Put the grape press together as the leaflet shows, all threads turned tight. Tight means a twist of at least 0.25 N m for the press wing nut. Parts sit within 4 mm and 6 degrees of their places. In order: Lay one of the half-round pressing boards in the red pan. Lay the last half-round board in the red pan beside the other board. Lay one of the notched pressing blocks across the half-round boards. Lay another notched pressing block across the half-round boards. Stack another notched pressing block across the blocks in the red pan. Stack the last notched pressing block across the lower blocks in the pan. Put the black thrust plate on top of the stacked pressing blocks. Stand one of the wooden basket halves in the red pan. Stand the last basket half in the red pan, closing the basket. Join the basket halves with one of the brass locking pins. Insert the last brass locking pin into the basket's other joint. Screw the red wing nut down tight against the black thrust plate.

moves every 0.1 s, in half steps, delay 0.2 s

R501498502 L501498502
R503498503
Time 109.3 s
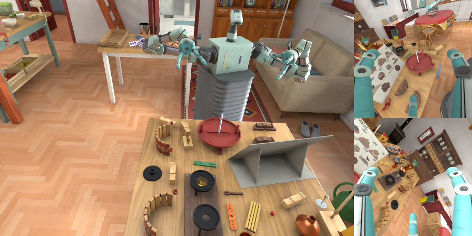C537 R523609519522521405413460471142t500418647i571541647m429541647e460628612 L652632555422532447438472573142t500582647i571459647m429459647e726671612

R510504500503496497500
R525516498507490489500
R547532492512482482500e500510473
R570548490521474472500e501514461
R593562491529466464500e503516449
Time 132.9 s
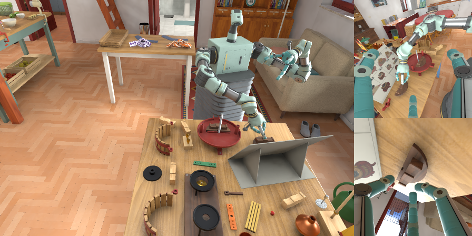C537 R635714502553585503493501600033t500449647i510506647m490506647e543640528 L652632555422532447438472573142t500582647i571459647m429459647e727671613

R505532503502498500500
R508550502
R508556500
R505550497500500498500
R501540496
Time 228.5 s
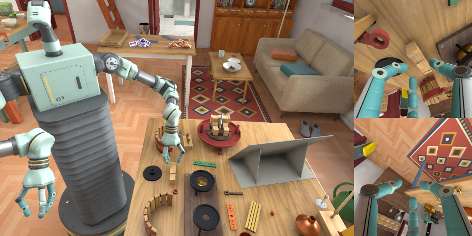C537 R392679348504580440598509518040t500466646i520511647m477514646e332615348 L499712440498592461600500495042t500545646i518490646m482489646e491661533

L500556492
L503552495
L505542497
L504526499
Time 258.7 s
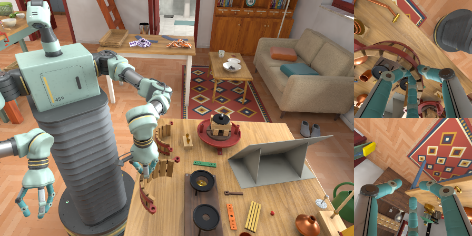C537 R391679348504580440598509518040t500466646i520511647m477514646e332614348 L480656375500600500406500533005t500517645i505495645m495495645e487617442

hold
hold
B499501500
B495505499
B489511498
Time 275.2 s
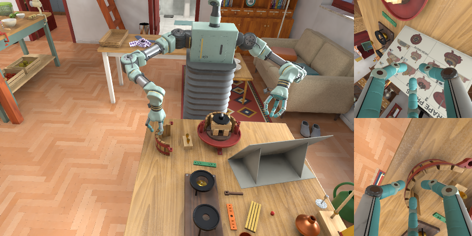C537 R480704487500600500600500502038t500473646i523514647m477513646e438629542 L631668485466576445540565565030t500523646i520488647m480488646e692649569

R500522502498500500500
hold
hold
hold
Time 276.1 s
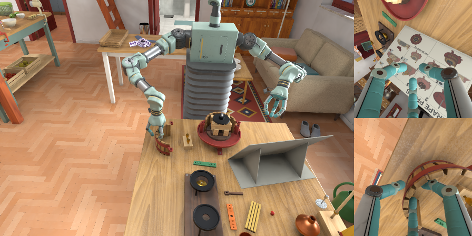C537 R480711486500600500600500502036t500474646i523513647m477513646e439633542 L631668485466576445540565565030t500523646i520488647m480488646e692649569

Rt500505500i495497499
Rt500505500i495497500m504498500
Rt500499500m504498500
Rt500499500i496498500m504498500
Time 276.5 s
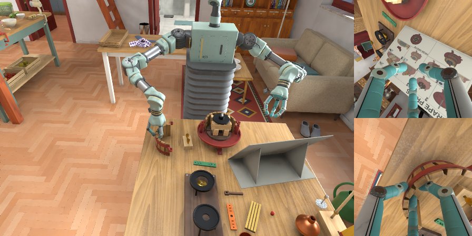C537 R480711487500600500600500502024t500480647i516510646m482511646e439633542 L631668485466576445540565565030t500523646i520488647m480488646e692649569

Ri496497500m504498500
Ri495497500m504497500
Rm504497500
Ri495497500m504497500
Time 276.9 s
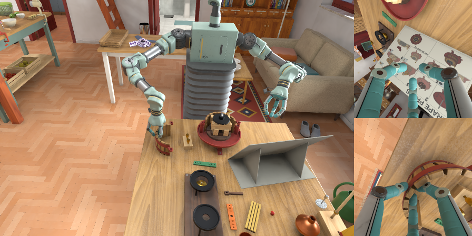C537 R480711487500600500600500502017t500480647i512507647m486508646e439633542 L631668485466576445540565565030t500523646i520488647m480488646e692649569

Ri495496499m504497500
Ri494496499m499500500
Rt500511495i488492492m511493493
Rt500521489i479486482m522487483
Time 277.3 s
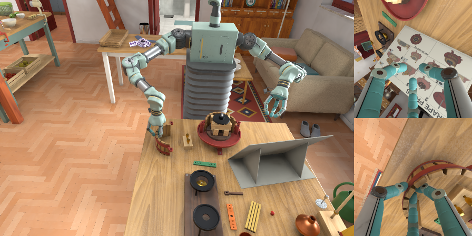C537 R480711487500600500600500502012t500480647i508506648m490506647e439633542 L632668485466576445540565565030t500523646i520488647m480488646e692649569

Rt500528484i473482474m529483475
hold
hold
Ri475482476
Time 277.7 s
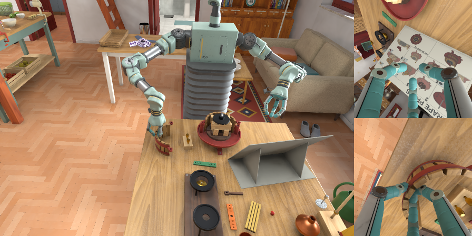C537 R480712487500600500600500502005t500482646i504504645m494504644e439633542 L631668485466576445540565565030t500523646i520488647m480488646e692649569

hold
Rt500525485i473483474
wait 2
R504472501500498500500t500525486i473482474
R511448496500496500500
R529418488500486500500
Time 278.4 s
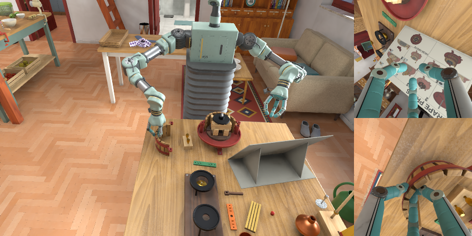C537 R480711487500600500600500502005t500483646i504505645m494505644e439633542 L631668485466576445540565565030t500523646i520488647m480488646e692649569

R550398479500474500500
R575392470500460500500
R594394466500448500500
R607404465500442500500
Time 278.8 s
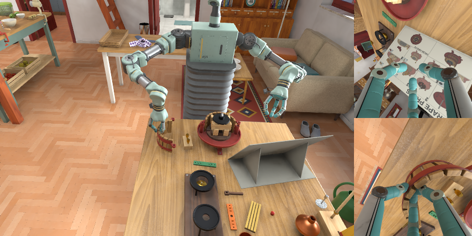C537 R484700484500600500600500510005t500483646i504505645m494505644e440629540 L631668485466576445540565565030t500523646i520488647m480488646e692649569

R617412465500438500500
R623420467500434500500
R628426470500432498500
R632434471500432498500
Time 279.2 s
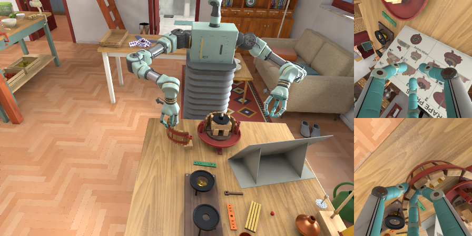C537 R501686479500600500592500539005t500483646i504505645m494505644e449622530 L632668485466576445540565565030t500523646i520488647m480488646e692649569

R635440474500432498500
R637444476500432500500
R638448479500430500500
R641454483498430500500
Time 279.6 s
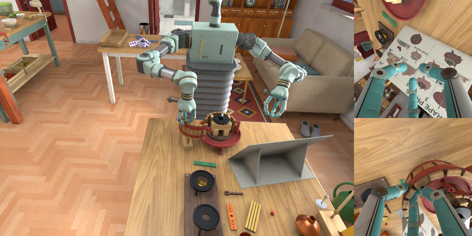C537 R521677474500600500572500569005t500483646i504505645m494505644e464617520 L632668485466576445540565565030t500523646i520488647m480488646e692649569

R642462488499428498500
R643468494499430498500
R641476502500430498500
R636488515500436500500
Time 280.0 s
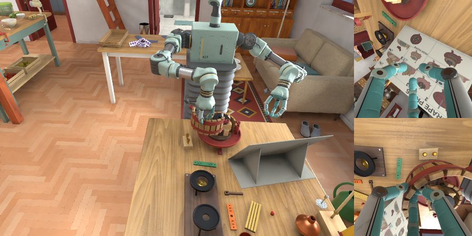C537 R543670471500600500541500591005t500483646i504505645m494505644e482615513 L632668485466576445540565565030t500523646i520488647m480488646e692649569

R625502527500442500500
R601528536498460500500
R571552539498476500500
R540574532
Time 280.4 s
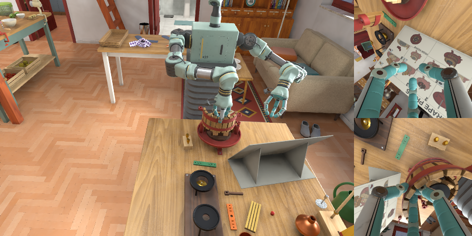C537 R564669473500600500509500600005t500483646i504505645m494505644e502615510 L632668485466576445540565565030t500523646i520488647m480488646e692649569

R518586521500496498500
R506590510
R501588504
R499574504
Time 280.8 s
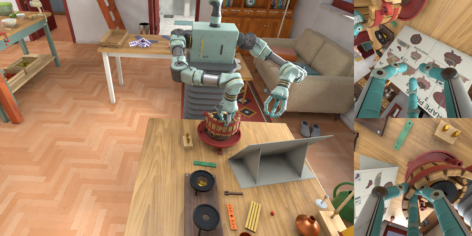C537 R571680477500600500501500600005t500483646i504505645m494505644e508623511 L632668485466576445540565565030t500523646i520488647m480488646e692649569

R499558504
R497536503
hold
hold
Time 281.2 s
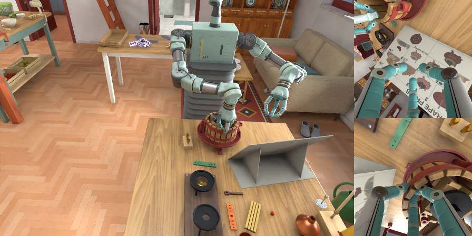C537 R571692477501600500501500600005t500483646i504505645m494505644e509632512 L632668485466576445540565565030t500523646i520488647m480488646e692649569

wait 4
R497494503
hold
R495494503
hold
hold
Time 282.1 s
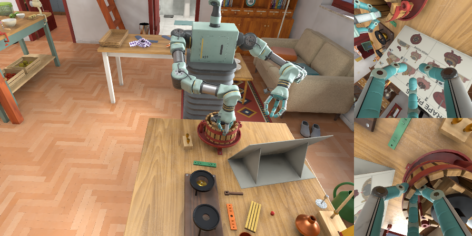C537 R571694478501600500501500600005t500483646i504505645m494505644e509634513 L632668485466576445540565565030t500523646i520488647m480488646e692649569

hold
hold
R499510504506498501500
R499524504510496502500
R499528512
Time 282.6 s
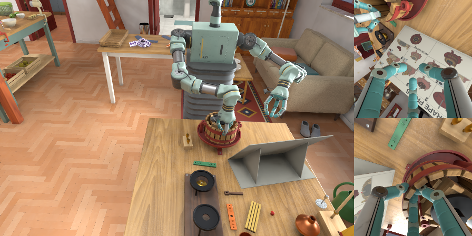C537 R571694477501600500501500600005t500483646i504505645m494505644e509634513 L632668485466576445540565565030t500523646i520488647m480488646e692649569

R500522518
R500510529
R498502534
R498498534
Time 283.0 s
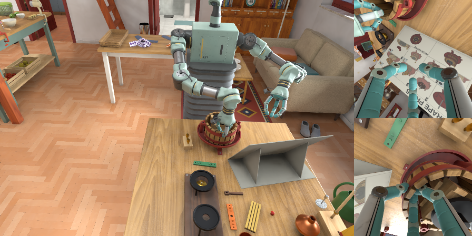C537 R571698478500600504500496600005t500483646i504505645m494505644e511636513 L632668485466576445540565565030t500523646i520488647m480488646e692649569

R499496531
R497496522
hold
hold
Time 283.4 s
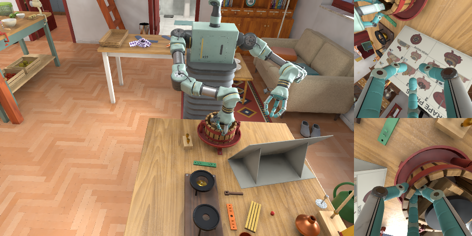C537 R571699483500600504500496600005t500483646i504505645m494505644e509637513 L632668485466576445540565565030t500523646i520488647m480488646e692649569

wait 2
R499496504t500513494i485490489m515491490
Rt500500501i499500500m501500500
Rt500499500i501501500m499501500
Rt500498499i502501499m498501499
